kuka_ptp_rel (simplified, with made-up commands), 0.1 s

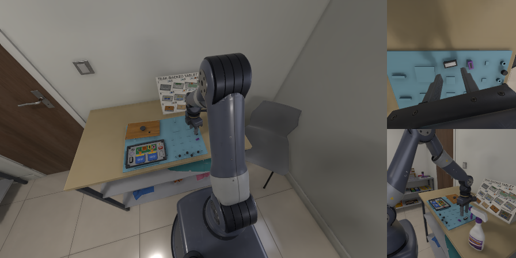R joints -1 38 91 0 50 75, 502 9 54, 0 0 -100, -96 -28 0, 42. Torso joints 429. Base. Camera 15 135 676, 61 -16 -77, -25 -97 0

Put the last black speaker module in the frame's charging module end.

PTP_REL {A1 0.37, A2 0.22, A3 -0.19, A4 -0.03, A5 0.08, A6 0.74}
